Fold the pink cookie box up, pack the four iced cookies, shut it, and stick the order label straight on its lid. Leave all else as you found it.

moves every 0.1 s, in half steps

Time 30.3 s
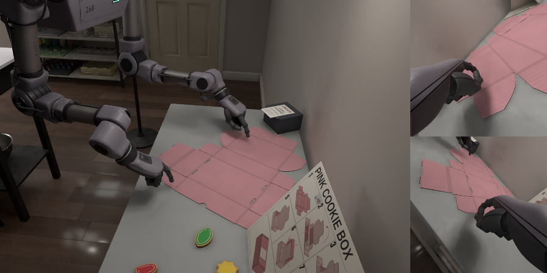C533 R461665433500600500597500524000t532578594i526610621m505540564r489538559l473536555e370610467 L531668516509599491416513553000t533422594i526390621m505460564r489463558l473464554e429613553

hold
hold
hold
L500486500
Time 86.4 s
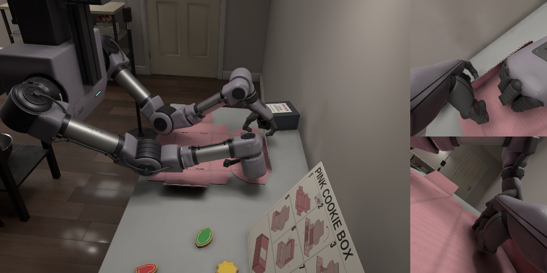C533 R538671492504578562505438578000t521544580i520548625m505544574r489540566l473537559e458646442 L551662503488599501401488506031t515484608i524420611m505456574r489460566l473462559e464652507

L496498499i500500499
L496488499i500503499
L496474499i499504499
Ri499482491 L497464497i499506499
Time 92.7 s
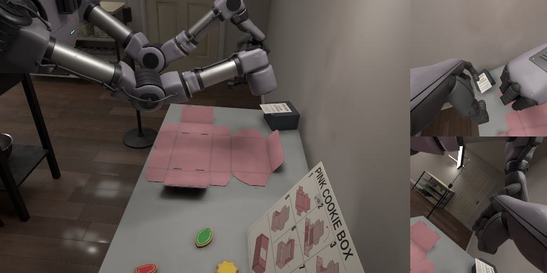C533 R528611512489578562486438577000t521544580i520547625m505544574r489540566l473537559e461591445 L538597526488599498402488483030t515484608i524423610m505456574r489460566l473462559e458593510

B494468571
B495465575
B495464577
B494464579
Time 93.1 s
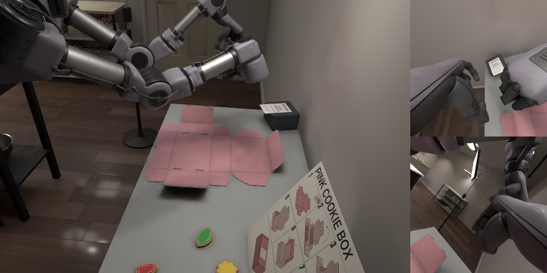C533 R516611527477578558471438573000t521544580i520547625m505544574r489540566l473537559e464591448 L523597542489599495408488464030t515484608i524423610m505456574r489460566l473462559e446593510

B494463580
B494464578
B494465577
B495468571
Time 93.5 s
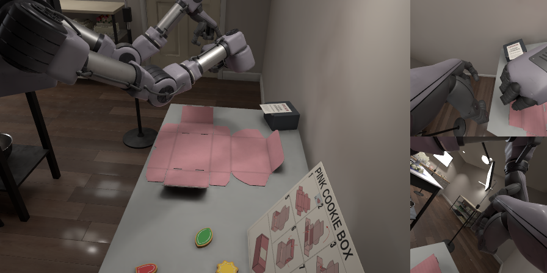C533 R495611542462578550453438562000t521544580i520547625m505544574r489540566l473537559e466591453 L498597559491599492421488440030t515484608i524423610m505456574r489460566l473462559e434593508

B495470567
B495471563
B495474556
B496478547
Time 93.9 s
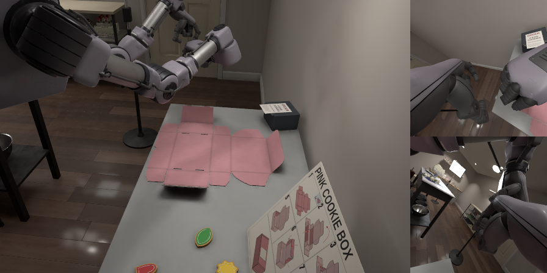C533 R479611549454578542442438553000t521544580i520547625m505544574r489540566l473537559e467591456 L479597566492599491433488427030t515484608i524423610m505456574r489460566l473462559e425593505

B497483538
B497487530
B498491520
B499496510
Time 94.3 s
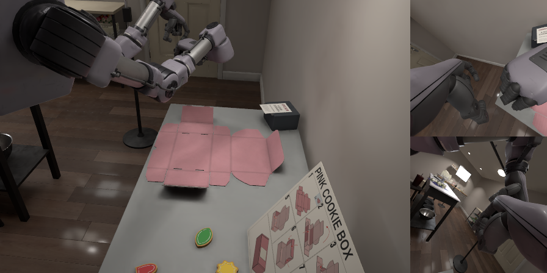C533 R472611552451578538438438548000t521544580i520547625m505544574r489540566l473537559e468591458 L470597569493599490439488422030t515484608i524423610m505456574r489460566l473462559e421593503

hold
hold
hold
R504500495
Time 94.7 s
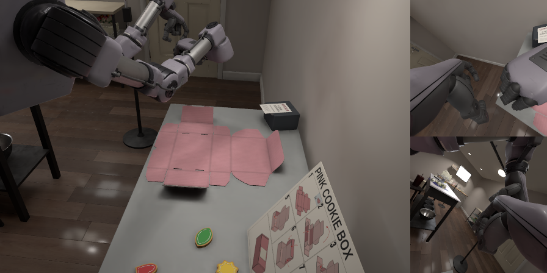C533 R472611552451578538438437548000t521544580i520547625m505544574r489540566l473537559e467591458 L470597569493599490439488422030t515484608i524423610m505456574r489460566l473462559e421593503

R520500480
R537500466
R529500472
hold
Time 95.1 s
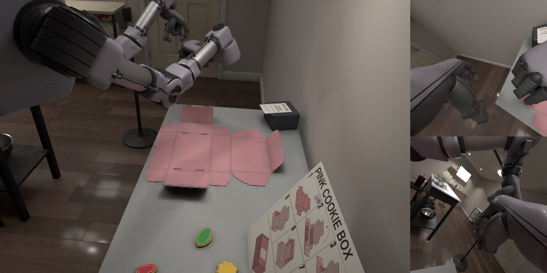C533 R477611547451578539438438548000t521544580i520547625m505544574r489540566l473537559e470594455 L470597569493599490439488422030t515484608i524423610m505456574r489460566l473462559e421593503

hold
hold
hold
R500500500 Lt514492503i501493502m500500505r500500501
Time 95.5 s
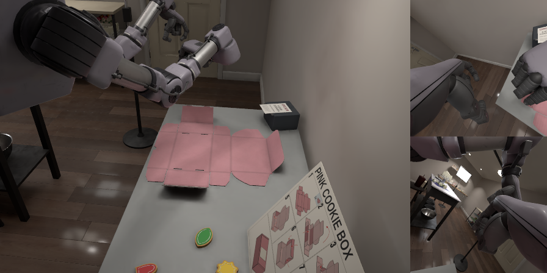C533 R477611547451578538438437548000t521544580i520547625m505544574r489540566l473537559e470594455 L470597569493599490439488422030t515484608i524423610m505456574r489460566l473462559e421593502

Lt537474502i502474508m500489532r500501516l500501506
Lt549452490i505449498m500446551r499475547l499493528
Lt537437474i505450489m500403529r494423547l492457544
Lt505435464i503468486m500404493r492403517l484421523
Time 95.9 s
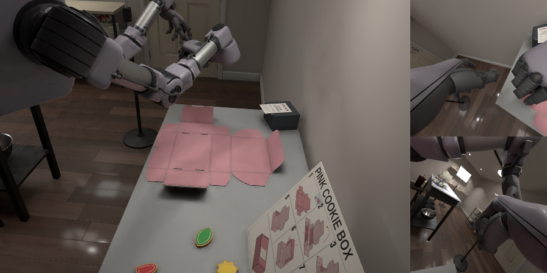C533 R477611547451578538438437548000t521544580i520547625m505544574r489540566l473537559e470594455 L470597569493599490439488422038t572429595i529369607m505383625r486412621l469440601e421593502

Li502486490m500442476r492421483l484424495
Lt487481489i501493494m500487491r497472486l492464487
Lt497501502i499506506m500507506r499494495l498492494
Lt497515510i496536524m500547521r503524515l502507505
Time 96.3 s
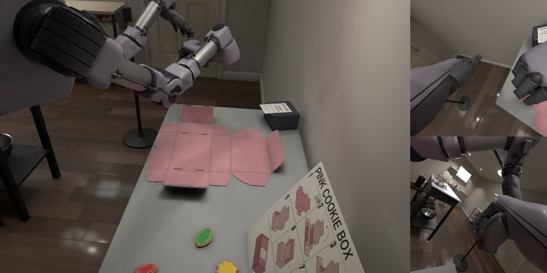C533 R477611547451578538438437548000t521544580i520547625m505544574r489540566l473537559e470594455 L470597569493599490439488422025t560401578i529365605m505357612r481363604l457384591e421593502

Lt488529512i493570527m500588501r506567512l508535513
Lt475540507i492579514m500591463r508592478l515570495
Lt466544497i495554501m500556453r505570452l514568465
Lt476529494r502530453
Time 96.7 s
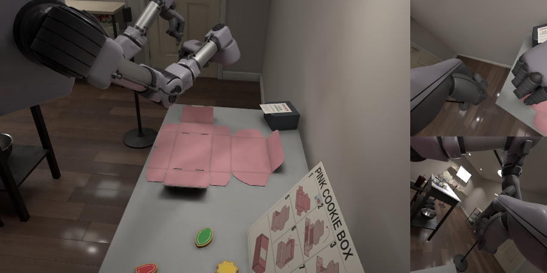C533 R477611547451578538438437548000t521544580i520547625m505544574r489540566l473537559e470594455 L470597569493599490439488422000t531446586i521446626m505456583r489459580l473460577e421593502

Lt487514495
Lt496503497i500503499m500501494r500500492l500501493
Lt497503498i500504499m500500495l500500495
Rt500500508i501509503 Ll500499496
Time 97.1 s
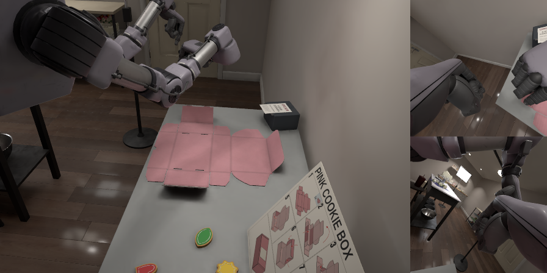C533 R477611547451578538438437548000t521544580i520547625m505544574r489540566l473537559e470594455 L470597569493599490439488422000t522455581i521451625m505457575r489460566l473463561e421593502

Rt498492529i502527505
Rt496467542i504543503
Rt495449534i504542499
Rt496455515i503532495
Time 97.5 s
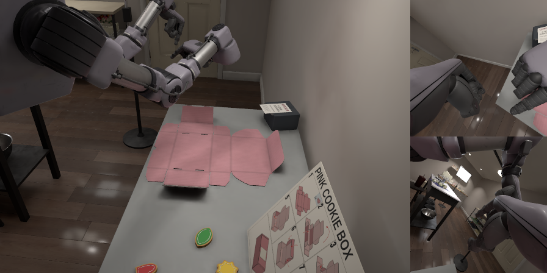C533 R477611547451578538438437548035t517516623i524588629m505544574r489540566l473537559e470594455 L470597569493599490439488422000t521456581i520453625m505457574r489460566l473462560e421593502

Rt498472500
hold
hold
hold
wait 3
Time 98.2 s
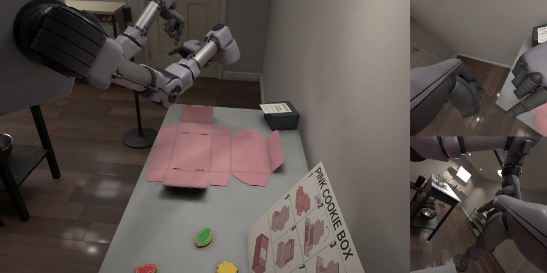C533 R477611547451578538438437548070t515488623i526602626m505544574r489540566l473537559e470594455 L470597569493599490439488422000t521456581i520453625m505457574r489460566l473462560e421593502

hold
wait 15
R523512485489512498500t500506501i500499500 L502528491497514500500
R546524471479522497500t500510501i499496500 L506554481493530502500
R554530462474526499500t500512501i499493500 L506564474490536502500
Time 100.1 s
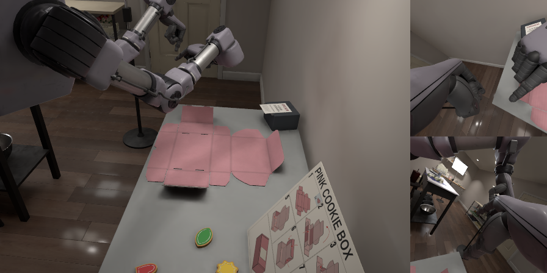C533 R484614543456583535443444560059t515496624i525596627m505544574r489540566l473537559e470597453 L470604566490599488429485432000t521456581i520453625m505457574r489460566l473462560e419595502

R554528465474528499500t500511499i499494499 L505560475492534501500
R550528466474526499500t500511493 L502558476493532499500
R548528465474526499500t500511489i499495497 L501556474493532496500
R548526465476526500500t500510486i499493493 L501554474493532496500
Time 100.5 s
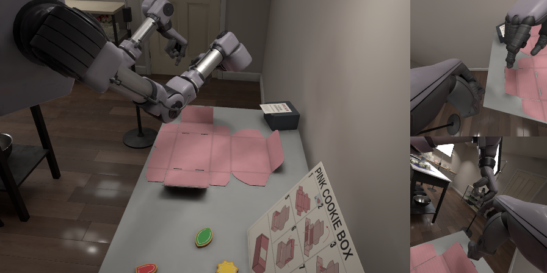C533 R495620535462589527457458580040t515511616i524589625m505544574r489540566l473537559e472601447 L471617561488598486414482452000t521456581i520453625m505457574r489460566l473462560e415601500

R548526465476528500500t500510490i499490489 L501552474493530496500
R547526464476528500500t500510495i499491487 L501550472492530493500
R547526464477528502500t500510498i499491490 L498548469494530492500
R547526464477528502500i499491495 L498546469494528492500
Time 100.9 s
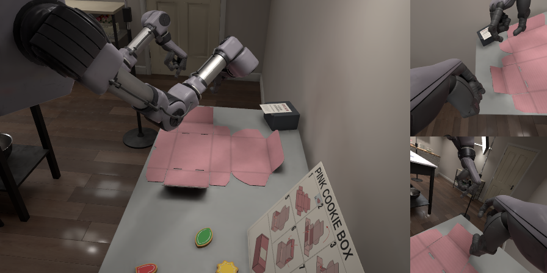C533 R506626527466592518477473593021t515523608i524576610m505544574r489540566l473537559e473605443 L471628554489598483405485475000t521456581i520453625m505457574r489460566l473462560e410606498

R548524462477528502500i499490499 L499548467494528492500
R547522464477528502500i499495500 L498544469494528492500
R547524464479528500500t500499500i499496500 L496542468495526490500
R548524465479528500500t500499500 L495542466493526489500
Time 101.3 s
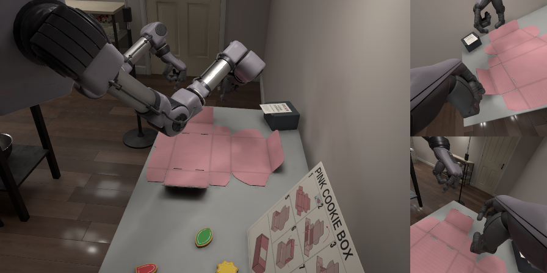C533 R515631519468594511495487599016t515525608i523568610m505544574r489540566l473537559e475607439 L471636548491598482401490493000t521456581i520453625m505457574r489460566l473462560e406610496

R548522462479530500500t500501500 L495542466495526488500
R547520464480530502500i500496498m500500499r500500499 L495538469495524488500
R548522462480530502500t501500500i500499500m500500499r500500499 L493536465493524486500
R551520462479530500500t500501500i500498500 L494536464495524485500
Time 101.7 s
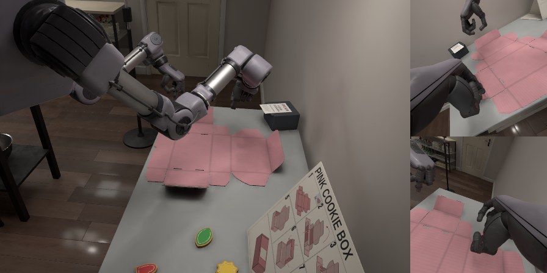C533 R528637510468595502521505598014t516526608i523565609m505544574r489540565l473537559e478607435 L469646539498598479401501515000t521456581i520453625m505457574r489460566l473462560e400614493

R548520462480530499500i500502501m500500501r500500501 L493534465495522485500
R547518464482530500500r500500501 L493532465495520485500
R544520464483530501500 L492530464495520485500
R547518464483530498500 L492528464495518485500
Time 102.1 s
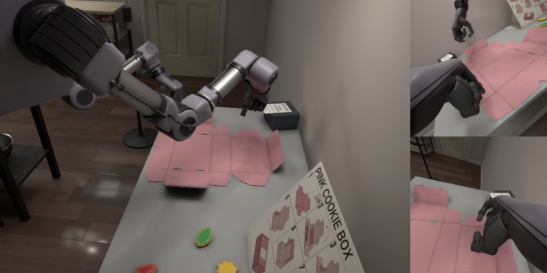C533 R538641501467594497543518588013t515527608i523567610m505544575r489540566l473537559e482607433 L468653531505597475406513530000t521456581i520453625m505457574r489460566l473462560e396618491

R548518462483530498500 L490526465494518482500
R547518461483530498500 L490526465494518482500
R548520459481532497500 L490526462496518480500
R549522458483532496500 L490522460494516479500
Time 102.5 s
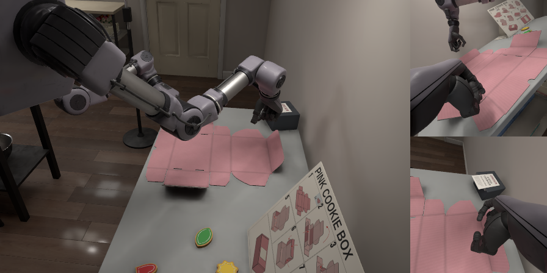C533 R549645493467594492563528573013t515527608i523567610m505544575r489540566l473537559e485605432 L467658522515594470413527542000t521456581i520453625m505457574r489460566l473462560e390621488

R552522455483534496500 L488522458494516479500
R549522455483532496500 L488520461495514478500
R548522457483530496500 L489518464495514478500
R545526457484530494500 L487516463495512478500
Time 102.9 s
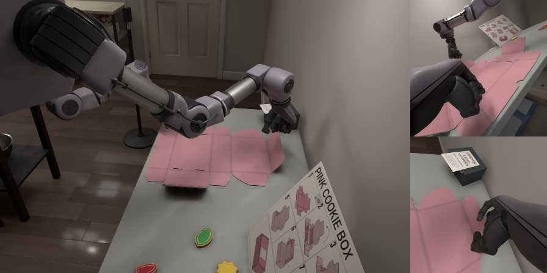C533 R560650482467594488579534551013t515527608i523567610m505544575r489540566l473537559e489603431 L465662514527590465424542550000t521456581i520453625m505457574r489460566l473462560e384624485

R546528452484532494500 L487514460494512476500
R544532448482532493500 L485512459495510475500
R544534448482530493500 L486512461495508475500
R533532455485524495500 L488508468495506478500
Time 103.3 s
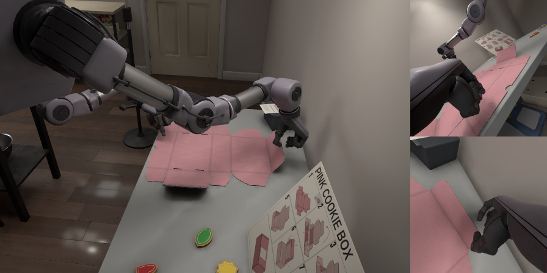C533 R569657471468593484589536527013t515527608i523567610m505544575r489540566l473537559e493599430 L462665505541582460437557553000t521456581i520453625m505457574r489460566l473462560e378626481

R524526463488518495500 L490504475496506483500
R511514481493510496500 L493502486498504490500
hold
R502500501
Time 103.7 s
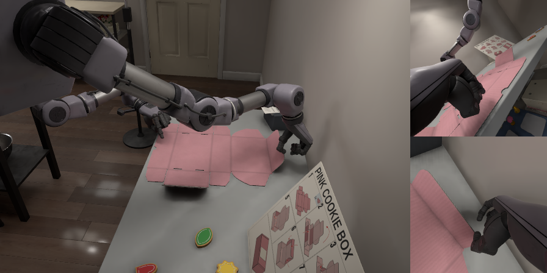C533 R572660467468593482592535519013t515527608i523567610m505544575r489540566l473537559e495597431 L461665502545579458442562554000t521456581i520453625m505457574r489460566l473462560e375627479

hold
R500500500
L500500500499500502500
R498500496500500497500 L503504500495508506500
R497498492501500493500 L507506498488514511500
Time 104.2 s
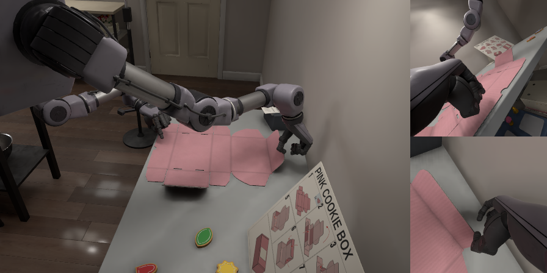C533 R572660467469593482592534519013t515527608i523567610m505544575r489540566l473537559e495598430 L461665502543579456442561554000t521456581i520453625m505457574r489460566l473462560e377627481

R497498492501502493500 L508502499485516514500
R495498490500502494500 L504500498484518515500
R495496493500502494500 L504498498487516512500
R495496493500500494500 L503496500491512508500
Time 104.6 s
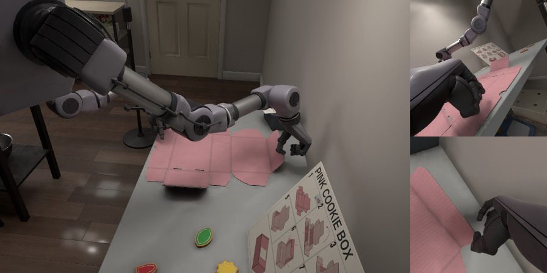C533 R571659465474595482594529518013t515527608i523567610m505544575r489540566l473537559e491603427 L462666501529577443443562554000t521456581i520453625m505457574r489460566l473462560e384623488

R495498496500500497500 L500498500495506506500
L500500500
hold
hold
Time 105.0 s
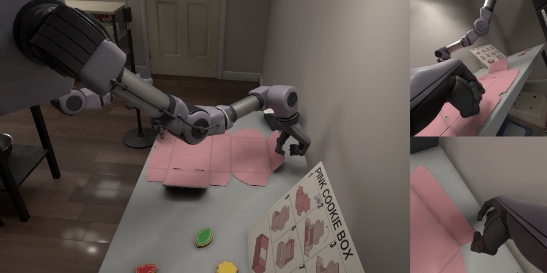C533 R571659465475595482594528518013t515527608i523567610m505544575r489540566l473537559e490605426 L462665501525576440443562554000t521456581i520453625m505457574r489460566l473462560e386622489

R494512500 L500518500
R486522501 L497534500
R482526500 L494536500
R483524501 L490532499
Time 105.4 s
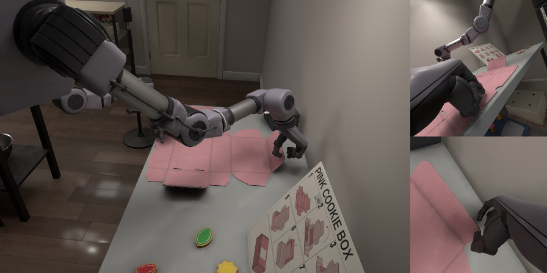C533 R568663465475595482594528518013t515527608i523567610m505544575r489540566l473537559e488606426 L461671501525576440443562554000t521456581i520453625m505457574r489460566l473462560e387622491

R492514501 L493518499
R497504500 L496512499
Li500505498
Rt500501500i500498500
